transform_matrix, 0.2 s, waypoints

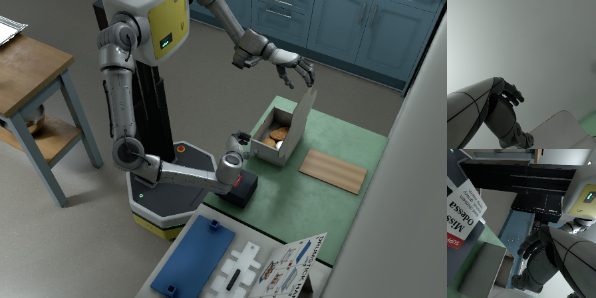R 556 -138 167, 36 79 -50, -91 42 0, 42, tips 14 22 134, 25 80 135, 6 80 135, -11 80 131. L 642 58 370, 62 -1 -79, -79 1 -62, 68, tips 12 -9 134, 25 -93 136, 6 -93 135, -11 -94 131. Base. Camera 1018 -1058 1449, -33 52 -78, 85 52 -1
right matrix: -0.210 -0.907 0.365 0.556 -0.451 0.421 0.788 -0.138 -0.868 0.001 -0.497 0.167; gripper: 0.042; thumb: 0.014 0.022 0.134; index: 0.025 0.080 0.135; middle: 0.006 0.080 0.135; ring: -0.011 0.080 0.131
left matrix: -0.008 -0.788 0.616 0.642 -1.000 0.006 -0.006 0.058 0.001 -0.616 -0.788 0.370; gripper: 0.068; thumb: 0.012 -0.009 0.134; index: 0.025 -0.093 0.136; middle: 0.006 -0.093 0.135; ring: -0.011 -0.094 0.131
base: 0.000 0.000 0.000

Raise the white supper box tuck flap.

right matrix: -0.210 -0.907 0.365 0.556 -0.452 0.421 0.786 -0.139 -0.867 0.000 -0.498 0.167; thumb: 0.014 0.021 0.134; index: 0.025 0.079 0.135; middle: 0.006 0.079 0.135
left matrix: -0.008 -0.788 0.616 0.641 -1.000 0.006 -0.005 0.058 0.001 -0.616 -0.788 0.370; thumb: 0.012 -0.008 0.134
base: 0.002 -0.004 0.014
